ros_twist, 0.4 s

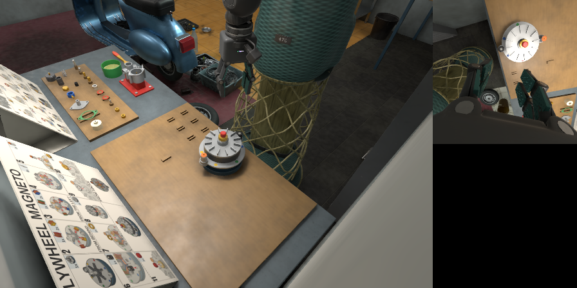R 559 -25 239, 0 1 -100, 65 -76 0, 60. Base. Camera 1115 208 655, -60 -30 -74, -48 88 3

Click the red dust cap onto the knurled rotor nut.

finished: true
